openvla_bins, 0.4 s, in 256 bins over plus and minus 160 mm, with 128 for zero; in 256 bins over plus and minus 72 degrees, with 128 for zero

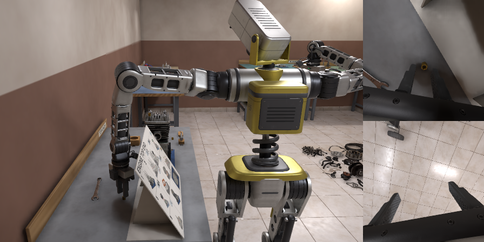R 652 -162 1411, -1 95 32, -52 -28 81, 100. L -241 292 1135, -1 95 32, 72 23 -66, 32. Base. Camera 1431, 0 -95 -32

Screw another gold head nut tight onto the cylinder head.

128 128 128 128 128 128 231 130 140 133 128 128 127 74 128 128 128
